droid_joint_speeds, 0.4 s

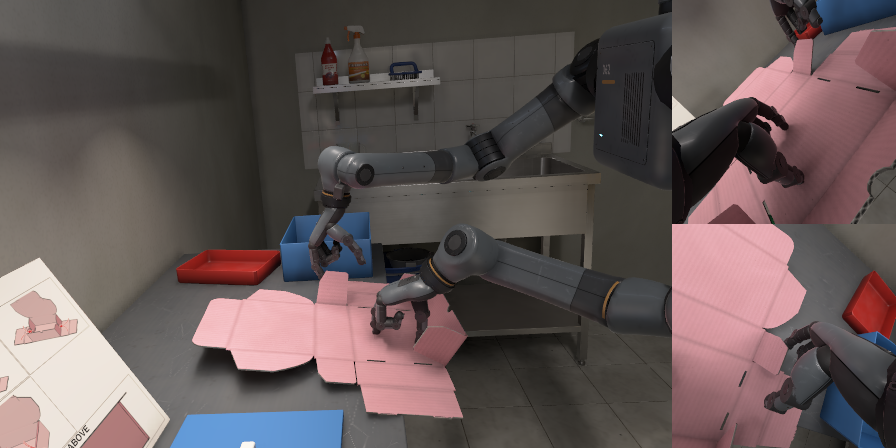R joints 42 31 -39 80 43 -89 44, 614 -165 88, -46 4 -89, 88 -9 -46, 46, tips 17 3 123, 27 89 125, 6 44 75, -13 40 66. L joints 4 17 -47 103 -16 -57 46, 501 14 18, 14 -6 -99, -97 21 -15, 45, tips 17 -4 124, 27 -87 125, 6 -44 72, -13 -41 65. Torso joints 772. Base. Camera 475 931 469, 13 -96 -25, -99 -11 -7

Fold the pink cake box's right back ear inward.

[-0.09, 0.04, -0.10, 0.19, -0.09, 0.26, -0.31, 0.52, 0.000, 0.000, 0.000, 0.000, 0.000, 0.000, 0.000, 0.000, 0.000, 0.000, 0.000, 0.000, 0.32, -0.12, 0.11, -0.04, 0.61, -0.67, -0.32, 0.50, 0.000, 0.000, 0.000, 0.000, 0.000, 0.000, 0.000, 0.000, 0.002, 0.000, 0.000, 0.000, 0.000, 0.000, 0.000, 0.000]
